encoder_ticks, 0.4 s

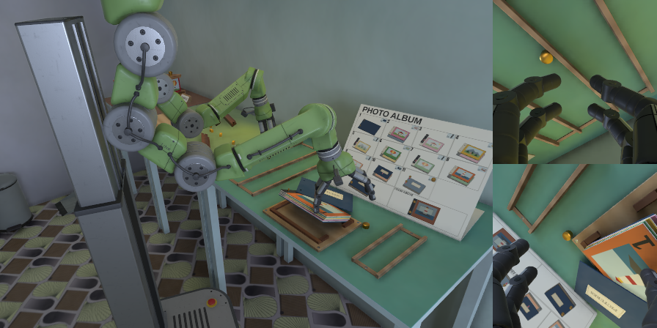R joints 7 -22 54 80 144 107 -19, 518 -255 114, 39 -7 -92, -85 37 -39, 126, tips 18 -57 149, 18 91 136, -18 83 141, -18 -54 150. L joints 15 -1 21 97 137 127 7, 499 304 93, 26 3 -96, 38 92 13, 30, tips 18 23 147, 18 -23 146, -18 -23 146, -18 23 146. Torso joints 796. Base. Camera 66 -896 611, 23 86 -46, 96 -28 -5
2123,1793,2664,2954,3690,3271,1835,126,18,-57,149,18,91,136,-18,83,141,-18,-54,150,2221,2032,2285,3152,3606,3494,2126,30,18,23,147,18,-23,146,-18,-23,146,-18,23,146,796,0,0,2048

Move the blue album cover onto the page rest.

2157,1826,2628,2952,3743,3193,1937,126,18,-56,148,18,58,148,-18,52,149,-18,-53,149,2210,2049,2292,3114,3592,3521,2030,30,18,23,146,18,-23,146,-18,-23,146,-18,23,146,795,0,0,2048
